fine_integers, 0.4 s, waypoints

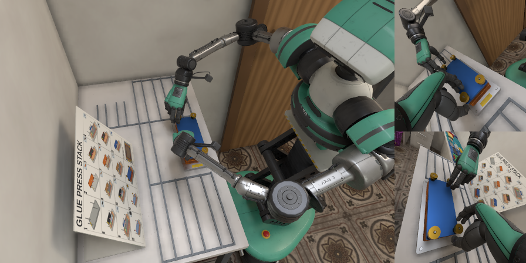R 483 -252 83, 0 2 -100, 57 82 2, 37, tips 15 21 125, 23 73 126, 6 73 125, -10 40 66, -22 39 60. L 489 -72 82, -1 0 -100, 27 96 -1, 37, tips 15 -21 124, 24 -73 125, 6 -73 126, -10 -40 66, -21 -39 59. Base. Camera 654 490 948, -20 -59 -78, -97 25 6
48319,-25175,8328,-9362,-29973,-320,3732,1535,2082,12473,2335,7286,12560,585,7341,12507,-977,4035,6596,-2150,3896,5961,48923,-7150,8191,-4218,-31058,92,3726,1512,-2061,12418,2403,-7271,12521,615,-7304,12559,-967,-4039,6586,-2142,-3931,5936,0,0,0

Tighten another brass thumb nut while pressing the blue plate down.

48329,-25183,8313,-9362,-29972,-320,3676,1538,2067,12473,2331,7277,12557,585,7327,12504,-980,4044,6551,-2168,3892,5928,48250,-7978,10406,-1561,-31408,285,3726,1569,-2042,12430,2400,-7279,12519,612,-7312,12555,-972,-4068,6593,-2122,-3943,5940,5,-3,-2
